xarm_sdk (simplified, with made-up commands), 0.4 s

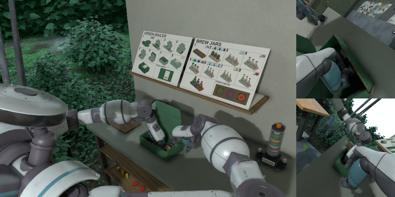R 718 -156 141, 21 12 -97, 5 99 13, 25, tips 21 27 153, 22 89 155, 9 55 93. L 792 68 12, 26 26 -93, 10 95 30, 0, tips 24 -44 134, 27 -70 136, 9 -54 91. Camera -79 -652 918, 67 58 -46, 63 -77 -7
right.set_servo_cartesian([718.0, -156.0, 141.1, 172.5, 11.8, 175.8])
right.set_gripper_position(180)
right.move_thumb(21.2, 26.6, 152.9)
right.move_index(22.0, 89.4, 155.0)
right.move_middle(9.0, 54.8, 92.5)
left.set_servo_cartesian([792.5, 68.5, 12.0, 162.2, 12.5, 170.0])
left.set_gripper_position(0)
left.move_thumb(23.6, -43.6, 134.0)
left.move_index(27.1, -69.6, 135.8)
left.move_middle(8.9, -54.3, 90.7)

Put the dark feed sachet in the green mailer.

right.set_servo_cartesian([718.0, -155.8, 141.1, 172.5, 11.8, 175.8])
right.set_gripper_position(183)
right.move_thumb(21.2, 26.5, 152.9)
right.move_index(22.1, 90.0, 154.9)
right.move_middle(9.0, 54.8, 92.6)
left.set_servo_cartesian([792.8, 68.2, 14.7, 162.3, 12.6, 170.0])
left.set_gripper_position(84)
left.move_thumb(22.1, -31.0, 141.1)
left.move_index(24.6, -83.1, 141.9)
left.move_middle(8.9, -54.3, 92.2)
